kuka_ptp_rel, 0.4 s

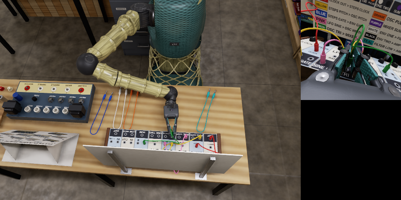R joints 105 28 59 122 0 84 118, 793 11 942, 99 9 -6, 9 -100 -1, 12. Torso joints 526. Base. Camera 1233 19 2160, -46 -10 -88, -8 99 -7

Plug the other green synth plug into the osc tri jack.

PTP_REL {A1 -0.84, A2 -0.22, A3 -0.40, A4 -0.51, A5 -0.81, A6 0.03, A7 0.41}
GRIP(0.2)
